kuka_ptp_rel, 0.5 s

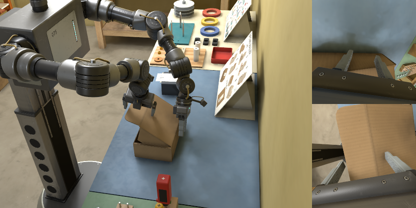R joints 97 16 -113 103 -50 16 -95, 446 -30 181, -23 32 -92, 97 10 -21, 110. L joints 83 4 -121 58 -36 19 -20, 626 7 67, 4 -42 -91, 9 -90 42, 60. Torso joints 816. Base. Camera 939 -1105 1103, -29 74 -61, 95 32 -6

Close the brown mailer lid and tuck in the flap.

R: PTP_REL {A1 -1.73, A2 -0.05, A3 -0.79, A4 -0.89, A5 0.68, A6 -1.51, A7 -0.86}
L: PTP_REL {A1 0.05, A2 0.73, A3 0.64, A4 3.32, A5 0.10, A6 -2.30, A7 0.59}
